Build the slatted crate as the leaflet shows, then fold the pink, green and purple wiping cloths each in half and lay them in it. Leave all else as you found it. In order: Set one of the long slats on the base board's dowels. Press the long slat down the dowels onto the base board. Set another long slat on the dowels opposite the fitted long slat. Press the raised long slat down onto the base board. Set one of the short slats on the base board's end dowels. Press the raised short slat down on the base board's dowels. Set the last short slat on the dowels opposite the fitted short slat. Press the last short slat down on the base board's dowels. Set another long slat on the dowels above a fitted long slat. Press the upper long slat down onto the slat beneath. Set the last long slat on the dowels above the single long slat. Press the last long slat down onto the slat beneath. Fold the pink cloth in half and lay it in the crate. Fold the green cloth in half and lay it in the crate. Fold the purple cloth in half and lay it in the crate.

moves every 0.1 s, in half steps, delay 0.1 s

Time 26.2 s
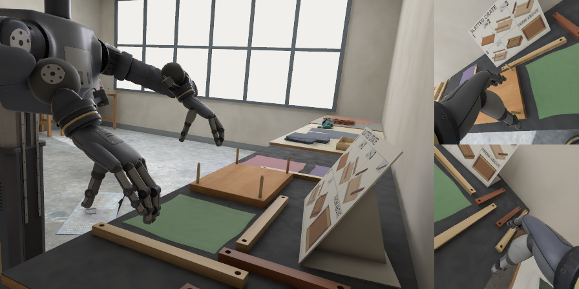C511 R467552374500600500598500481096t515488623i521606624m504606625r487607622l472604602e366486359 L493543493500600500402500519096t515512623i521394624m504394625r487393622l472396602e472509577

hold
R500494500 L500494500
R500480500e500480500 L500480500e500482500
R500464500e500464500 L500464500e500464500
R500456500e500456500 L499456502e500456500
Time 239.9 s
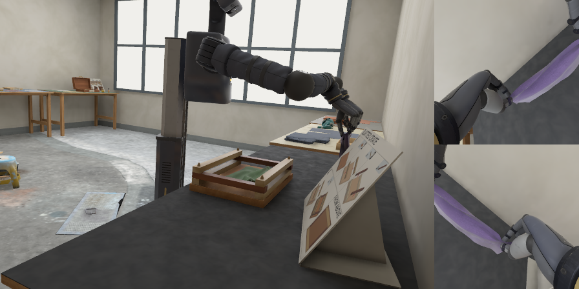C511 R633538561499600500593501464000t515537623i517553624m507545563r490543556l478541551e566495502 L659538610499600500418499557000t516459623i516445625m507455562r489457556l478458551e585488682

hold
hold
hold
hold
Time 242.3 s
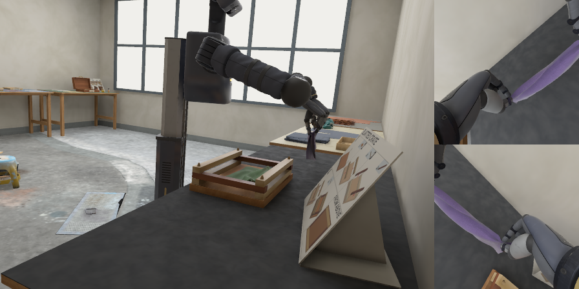C511 R603541576493600503596508475000t515537623i517553624m507545563r490543556l478541551e565501502 L623541627492600502413492548000t516459623i516445625m507455562r489457556l478458551e568488710

R430510534502492505500 L417508537502492505500
R440516530501494503500 L430514534502494505500
R459522523501494503500 L448524527501496503500
R492532507498496499500e497508503 L486532511501498498500
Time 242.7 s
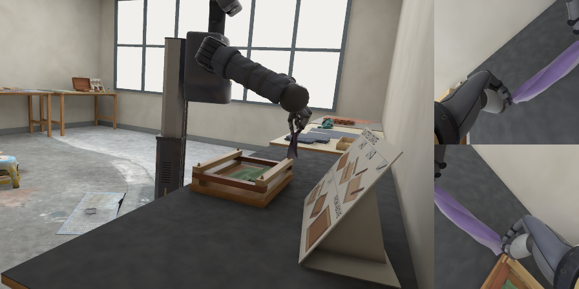C511 R588544584489599504597511480000t515537623i517553624m507545563r490543556l478541551e565506507 L606544636489599503410489543000t516459623i516445625m507455562r489457556l478458551e557488720

R522536495498498495500e494502493 L520536496498498495500
R538536489499500493500i503486494e492504490 L536536488498500495500
R538536489499500493500e492506490 L537536486498500495500
R536534488499500493500e493506492 L535536490499500493500
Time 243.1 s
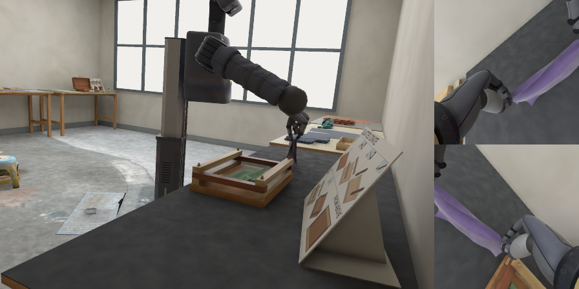C511 R591551584492600502598508482000t515537623i517553624m507545563r490543556l478541551e564508507 L607551636492600502410492542000t516459623i516445625m507455562r489457556l478458551e557491719

R534534489499500493500e494506495 L533534491497500492500
R533534491497500492500 L533532491497500492500
R533534491497500492500 L534534489497500492500
R531534490499500493500 L534534489497500492500e512518483
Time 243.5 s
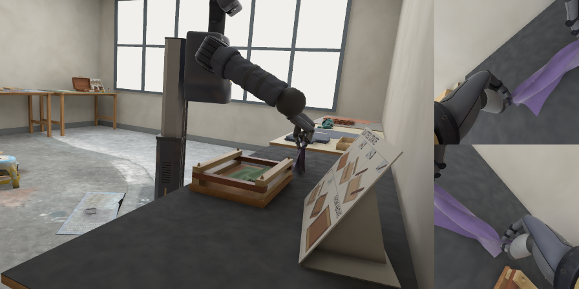C511 R599560581498600500598502482000t516538623i520553624m507545563r490543556l478541551e562510505 L616560634497600500409498542000t516459623i516445625m507455562r489457556l478458551e560497715

R531532490499500493500 L531534490499500493500e514512484
R531534490499500493500 L530532492499500493500
R531534490499500493500 L530532492499498493500
R531532490499500493500 L531534490497500492500
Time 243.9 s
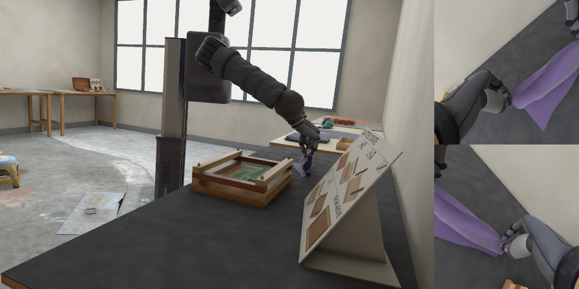C511 R607568579503600499598497482000t516538623i520553624m507545563r490543556l478541551e561512505 L623568631502600499409503542000t516459623i516445625m507455562r489457556l478458551e563500711

R530532492499500493500 L531534490497500492500
R530534492499500493500 L531532490499500493500
R531534490497500492500e501506507 L531532490499500493500
R531534490497500492500e502504510 L533532491497500492500
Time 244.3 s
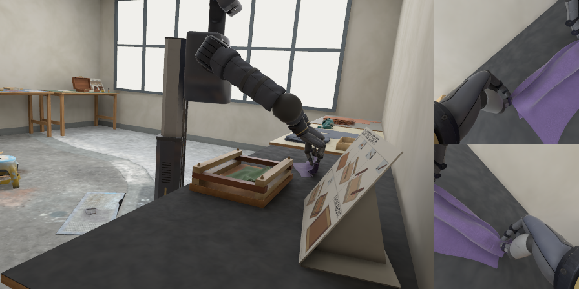C511 R613574577507600498598492482000t515538623i520553624m507545563r490543556l478541551e560514506 L629574629507600497409507542000t516459623i516445625m507455562r489457556l478458551e564504707

R533532491499500493500 L530534492497500492500
R531528490500500496500 L530530492
R530522492500500496500 L528524491500500496500
R527514493 L528514491
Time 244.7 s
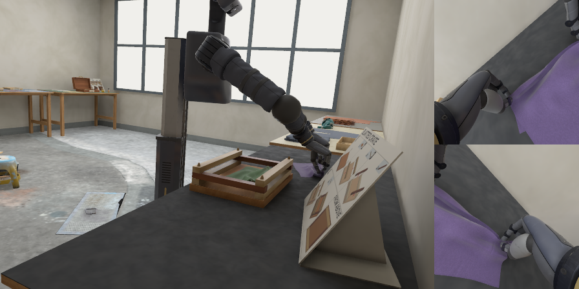C511 R620582575512599496598488482000t515538623i520553624m507545563r490543556l478541551e560515508 L637582627511599496410512542000t516459623i516445625m507455562r489457556l478458551e566509702

R523508493 L526508492
R513504495 L515502496
hold
hold
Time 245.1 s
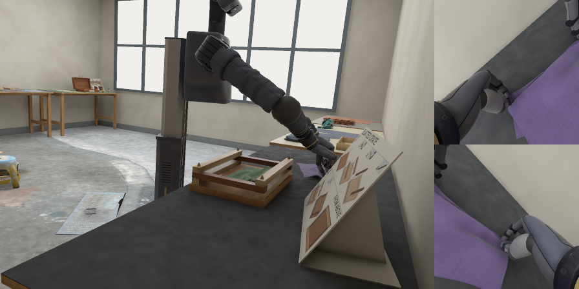C511 R625584573513599496597486482000t515538623i520553624m507545563r490543556l478541551e561516509 L642584625513599496410513542000t516459623i516445625m507455562r489457556l478458551e568511698

L497500501498498499500
L500500500
hold
hold
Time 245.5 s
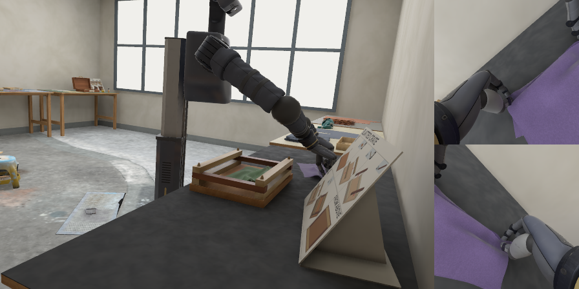C511 R625584573513599496597486482000t515538623i520553624m507545563r490543556l478541551e561516509 L642584625513599495410514541000t516459623i516445625m507455562r489457556l478458551e568511698

hold
L503500499t501489496i502513495m500500501r500501501l500500501
L505500498t500501499i500501498m500499503r501502503l501502502
L505498498t500515501i499487500m500500506r500501505l501502507
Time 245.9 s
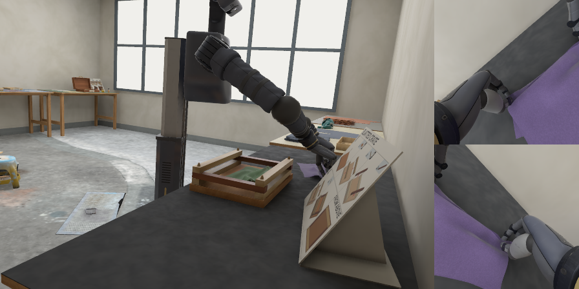C511 R625584573513599496597486482000t515538623i520553624m507545563r490543556l478541551e561516509 L642584625513599495410514541000t516460623i516445625m507455563r490458557l478459552e568511697

L505498498t499519502i498482501m500501506r500502506l501502507
L505498498t499518502i498482502m499501505r500501504
L505498498t500509501i500492501r500500502l501501503
L505500498t500503500i500498500m500500502r500500502l500500501
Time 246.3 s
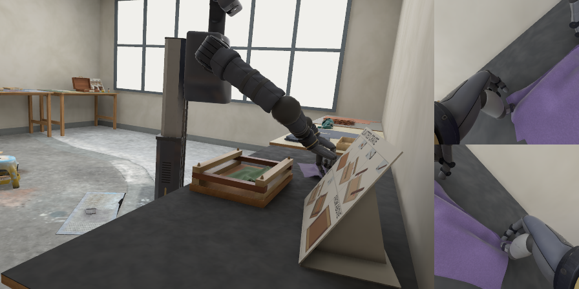C511 R625584573513599496597486482000t515538623i520553624m507545563r490543556l478541551e561516509 L644583624513599495410514541022t515478625i515427626m506456570r490459563l479461559e569511697

L505500498m500500502r500500502l500500501
L506498496m500500502r500500502
L506498496m500500502r500500502
L511496494502502505500m500500502
